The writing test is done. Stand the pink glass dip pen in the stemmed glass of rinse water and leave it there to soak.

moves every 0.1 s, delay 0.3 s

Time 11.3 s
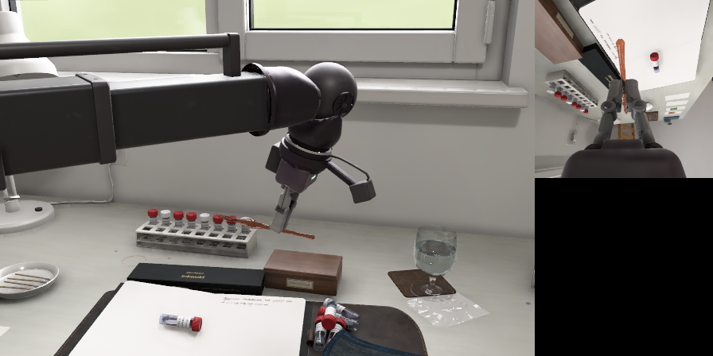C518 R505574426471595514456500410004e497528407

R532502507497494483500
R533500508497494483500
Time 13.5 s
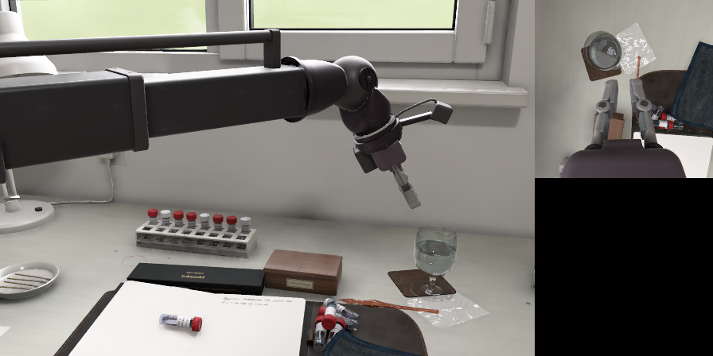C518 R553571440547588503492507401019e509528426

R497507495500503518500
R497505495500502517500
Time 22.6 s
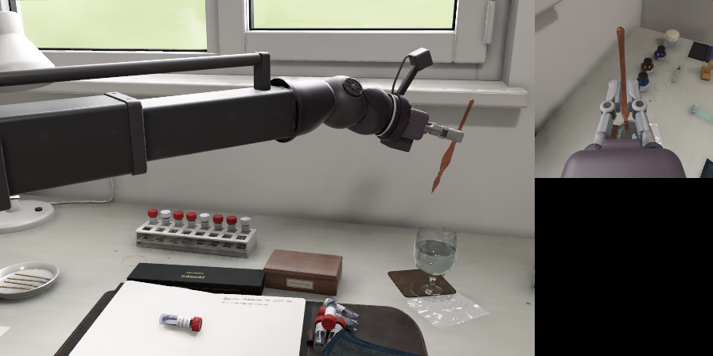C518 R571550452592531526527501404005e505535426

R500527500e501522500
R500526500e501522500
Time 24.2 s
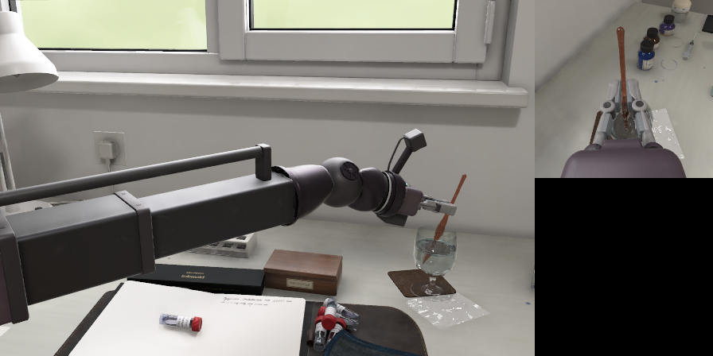C518 R571579452591531526527501404005e505564426

R504508499499500505500
R504507499499500504500
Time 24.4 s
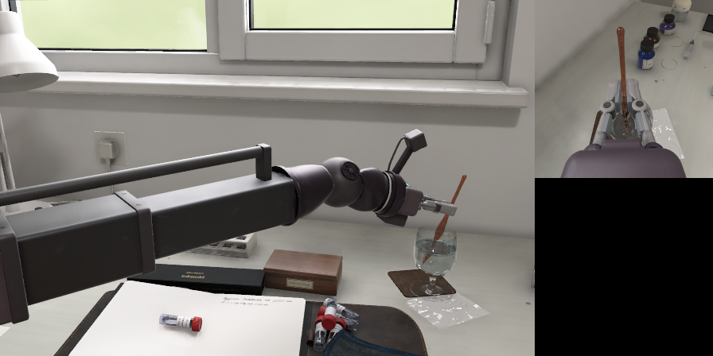C518 R571580452591532526527501404005e505564426

R503505500499500503500
R501503500499500502500
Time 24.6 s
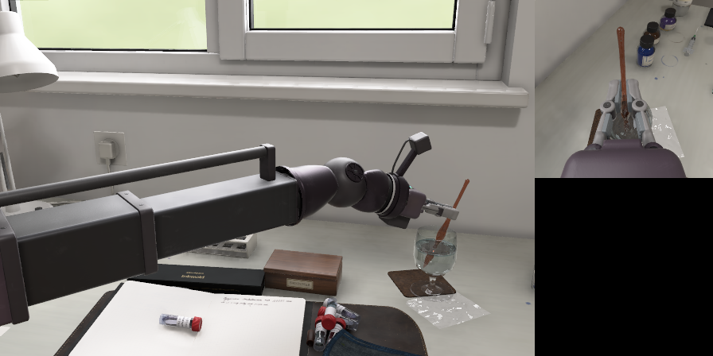C518 R572581451590536525527501404005e507564426

hold
R500500500
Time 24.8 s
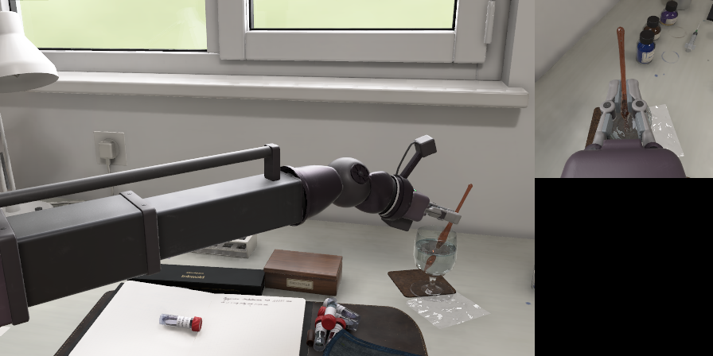C518 R573583451589539525527502404005e508564426

hold
R500500500500500500514
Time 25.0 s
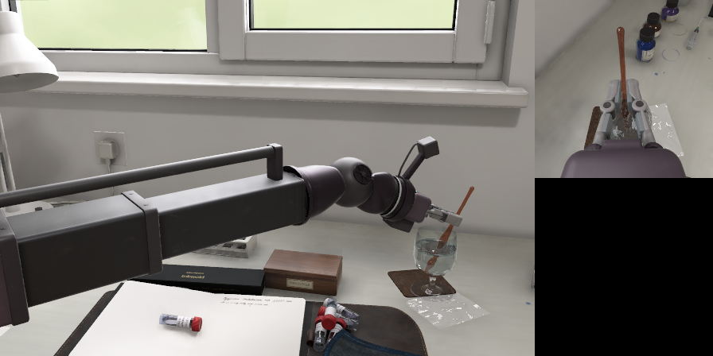C518 R573584451588540525527501404005e509564426

hold
hold
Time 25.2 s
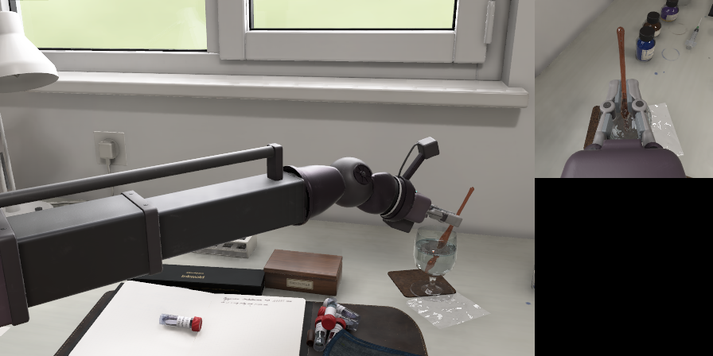C518 R573584451588540525527501404005e509564426

hold
R499499500500500500515
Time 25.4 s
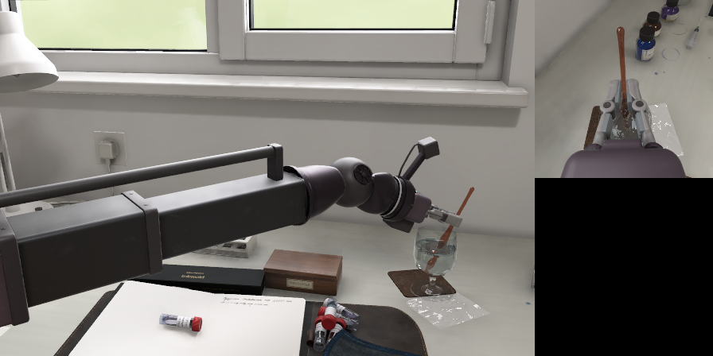C518 R573584451588540525527501404006e509564426

R491498498501500499500
R482497495501500498532
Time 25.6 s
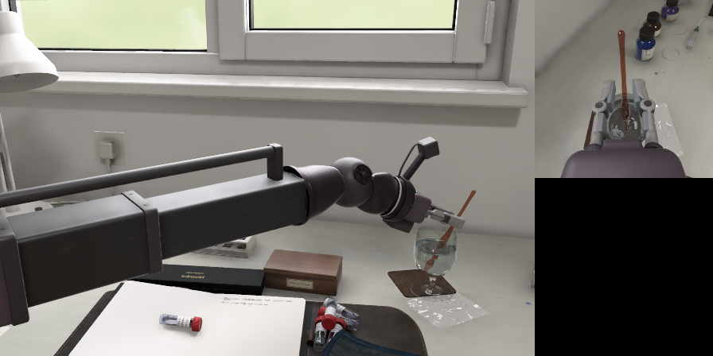C518 R573584451588540525527501404020e509564426

R470494491501500497500
R462493489501500496528
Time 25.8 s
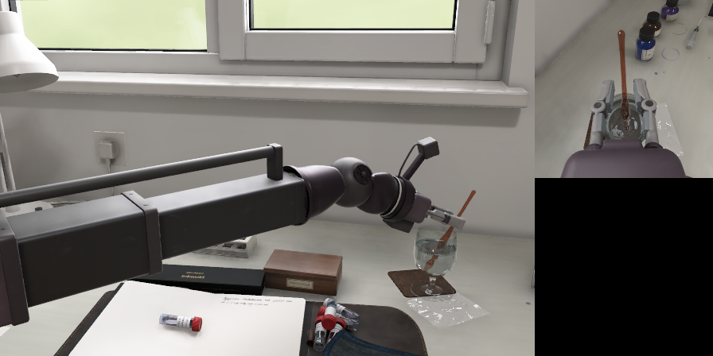C518 R573584451588540525527501404025e509564426

R458492487501500496500
R459493488501500496500
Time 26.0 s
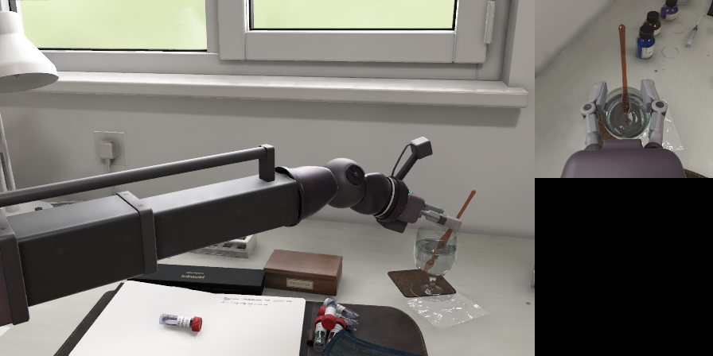C518 R569583450589539525527502404042e505564425

R467494491501500497500
R477495494501500497500
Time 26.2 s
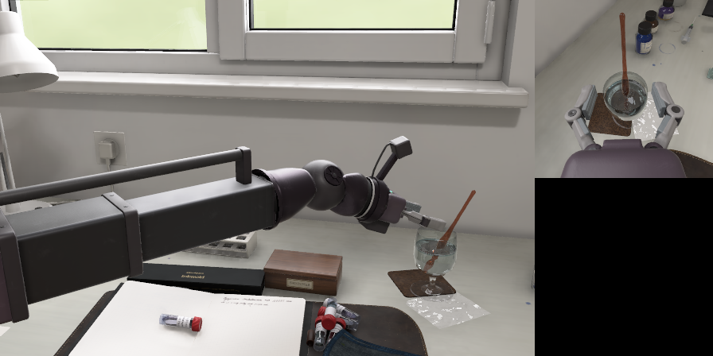C518 R561582448590536525527502404066e496564422

R489498496
R497499499
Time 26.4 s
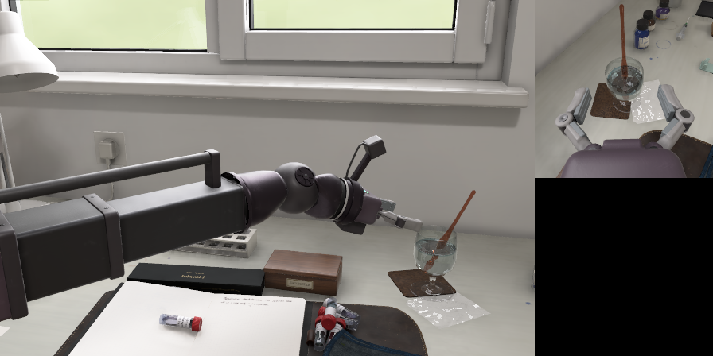C518 R552580445591533526527501404070e486564419

hold
R500500500
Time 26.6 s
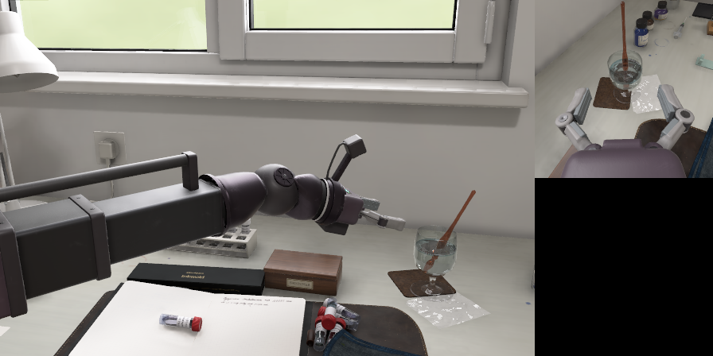C518 R546579444592531526527502404070e481564417

hold
hold
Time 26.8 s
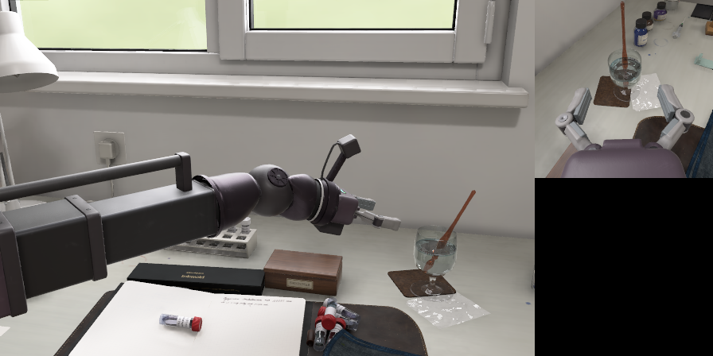C518 R545579443592530526527502404070e480564417

hold
hold
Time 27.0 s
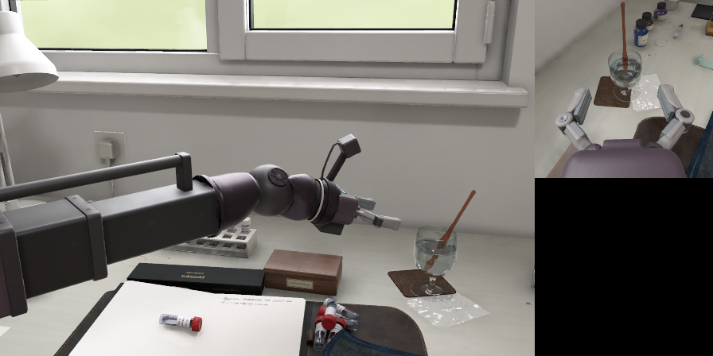C518 R545579443592530526527502404070e480564417

hold
hold
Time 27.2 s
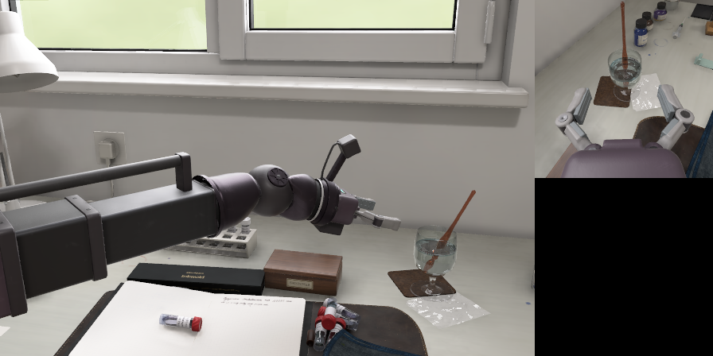C518 R545579443592530526527502404070e480564417

hold
hold
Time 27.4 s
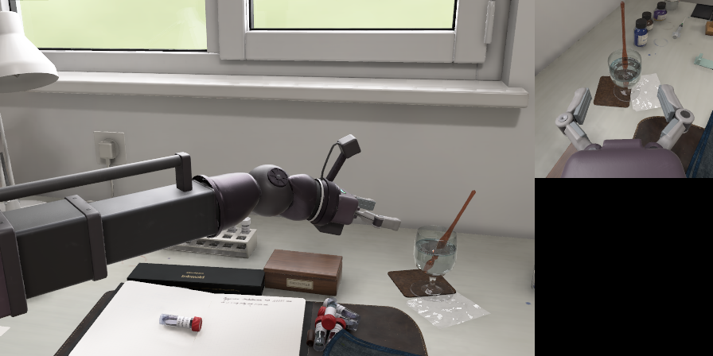C518 R545579443592530526527502404070e480564417

hold
hold
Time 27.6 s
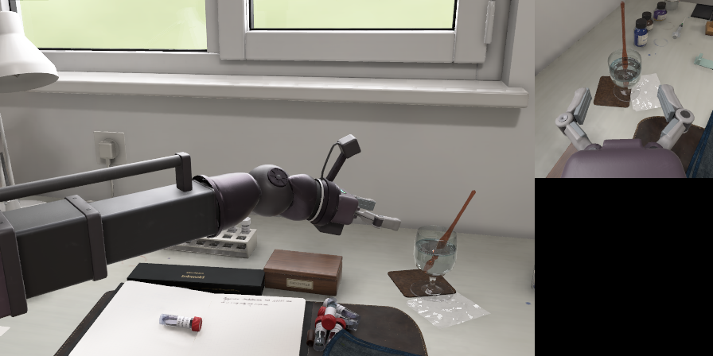C518 R545579443592530526527502404070e480564417

hold
hold
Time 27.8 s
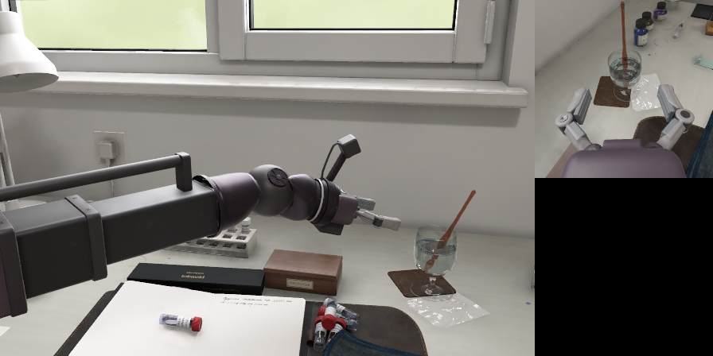C518 R545579443592530526527502404070e480564417

hold
hold
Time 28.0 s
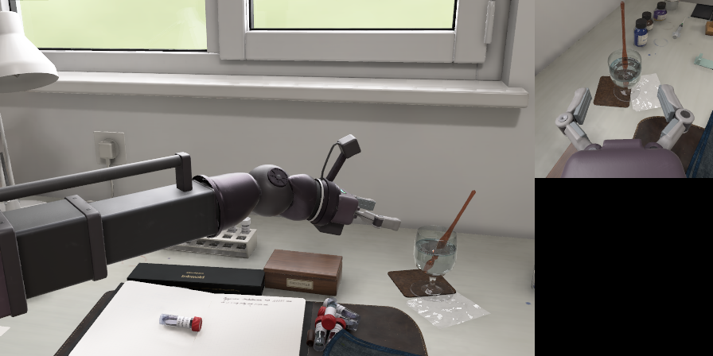C518 R545579443592530526527502404070e480564417

hold
hold
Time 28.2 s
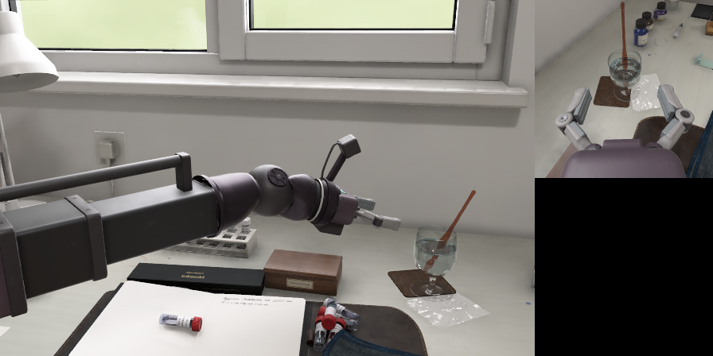C518 R545579443592530526527502404070e480564417

done
